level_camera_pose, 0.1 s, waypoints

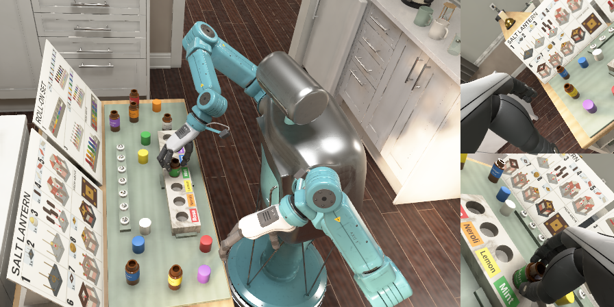R -45 908 897, -5 100 -4, -84 -7 -55, 34, tips 16 22 125, 22 71 125, 4 72 125. L 144 749 510, 0 100 0, 97 0 22, 96, tips 15 12 123, 21 -106 124, 4 -106 125. Base. Camera 996, 9 68 73, 99 -13 0
R489727474495600496416493445034t500500500i500500500m500500500 L536687378500600500597500522096t500500500i500500500m500500500 B500500500

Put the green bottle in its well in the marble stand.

R488722479494600497416493446050t499493500i500508500m500507500
